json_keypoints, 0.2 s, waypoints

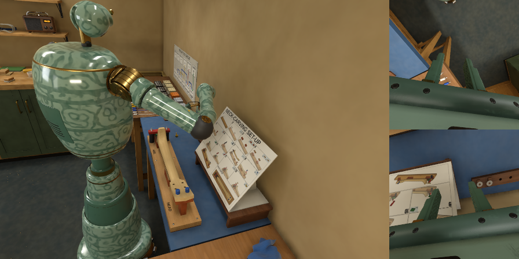R 373 -376 1078, 1 -1 -100, 56 83 0, 53. L 298 307 1077, 0 0 -100, -21 98 0, 37. Base. Camera -469 -875 1656, 72 47 -51, 58 -81 8
{"right": {"points": [372.3, -375.7, 1198.1, 352.8, -406.6, 1078.0, 394.0, -346.2, 1078.1]}, "left": {"points": [298.8, 306.7, 1196.7, 292.3, 335.2, 1076.8, 304.6, 279.1, 1076.6]}, "base": [0.0, 0.0, 0.000]}

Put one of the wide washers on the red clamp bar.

{"right": {"points": [383.7, -360.6, 1195.7, 368.9, -384.2, 1075.9, 399.4, -339.5, 1075.5]}, "left": {"points": [297.7, 306.6, 1196.8, 292.2, 334.9, 1076.8, 303.9, 278.7, 1076.8]}, "base": [0.0, 0.1, 0.000]}
